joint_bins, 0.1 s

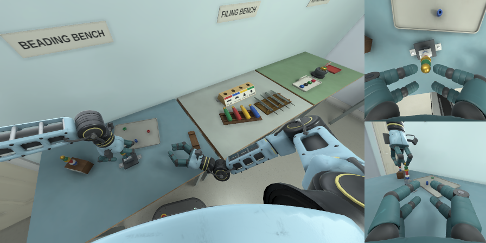R joints 61 49 -129 115 -95 -52 -127, 360 -24 98, 56 83 0, 83 -56 -1, 18, tips 19 -17 132, 19 17 131, -19 17 131, -19 -17 131. L joints 101 57 -117 125 -95 72 -19, 378 196 119, 0 0 -100, 6 -100 0, 23, tips 19 20 109, 19 -20 109, -19 -19 109, -19 19 109. Torso joints 708. Base. Camera 126 -16 621, 59 -13 -79, -21 -98 0

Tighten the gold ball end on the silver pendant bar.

128 128 128 127 128 128 128 44 128 128 128 128 128 128 128 128 128 128 128 128 127 125 129 125 128 127 172 53 128 128 128 128 128 128 128 128 128 128 128 128 129 128 128 128
